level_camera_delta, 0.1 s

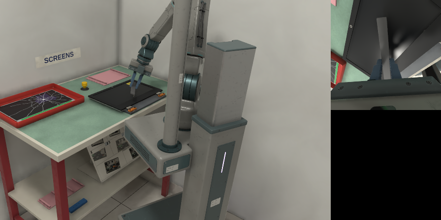R -110 596 1423, -30 94 -13, 95 31 3, 19. Base. Camera 669, 3 45 89, 100 -8 0

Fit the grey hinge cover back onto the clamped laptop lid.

R514502489500518491481 B500500500
